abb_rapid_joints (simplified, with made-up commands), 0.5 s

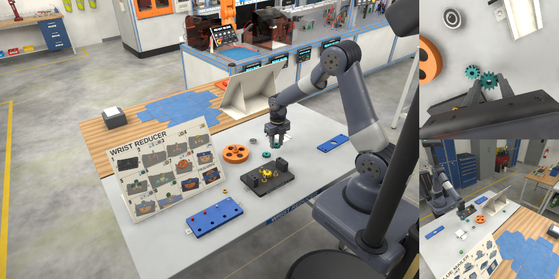R joints -6 38 92 -1 50 13, 496 43 65, 0 -1 -100, -11 -99 1, 39. Torso joints 526. Base. Camera -291 805 834, 74 -38 -56, -51 -86 -8
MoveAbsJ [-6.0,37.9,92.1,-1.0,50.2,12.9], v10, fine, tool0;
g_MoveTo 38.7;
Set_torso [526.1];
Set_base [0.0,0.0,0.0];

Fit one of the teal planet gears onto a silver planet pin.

MoveAbsJ [-21.3,33.3,97.2,-0.6,49.4,23.2], v300, fine, tool0;
g_MoveTo 28.8;
